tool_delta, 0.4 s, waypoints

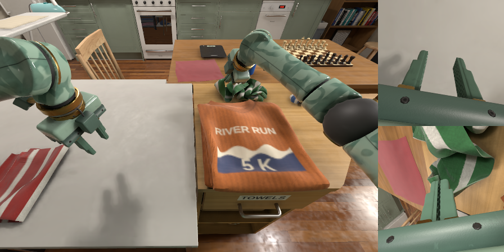R 162 318 581, -12 80 59, 13 61 -78, 2. L -239 314 246, -1 100 10, 35 -9 93, 39. Base. Head 0 46. Camera 1169, 0 72 70, 100 0 0

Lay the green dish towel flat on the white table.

R462418375525503503498 L500500500 B500500500
